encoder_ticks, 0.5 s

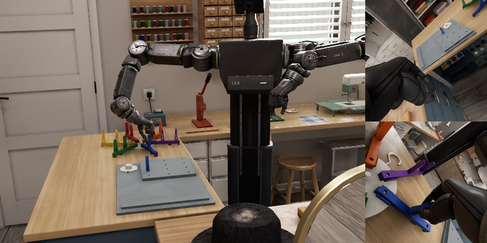R joints 55 105 -102 101 133 -71 -157, 177 -453 62, 13 20 -97, -55 83 10, 0, tips 12 32 103, 13 51 105, 6 37 53, -9 36 47, -18 35 43. L joints 106 56 -106 128 89 -46 10, 422 99 246, 0 0 -100, -47 88 0, 12, tips 13 -22 105, 12 -57 106, 6 -37 62, -9 -33 56, -18 -33 50. Torso joints 873. Base. Camera 1788 1 557, -95 -17 -24, -17 98 -4
2674,3248,884,3201,3557,1241,265,0,12,32,103,13,51,105,6,37,53,-9,36,47,-18,35,43,3257,2690,837,3499,3062,1526,2163,12,13,-22,105,12,-57,106,6,-37,62,-9,-33,56,-18,-33,50,873,0,0,2048

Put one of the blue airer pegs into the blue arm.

2670,3223,865,3176,3572,1260,252,0,14,41,100,15,39,101,6,37,53,-9,36,47,-18,35,43,3258,2685,839,3495,3064,1525,2164,12,13,-22,105,12,-57,106,6,-37,62,-9,-33,56,-17,-33,50,872,0,0,2048
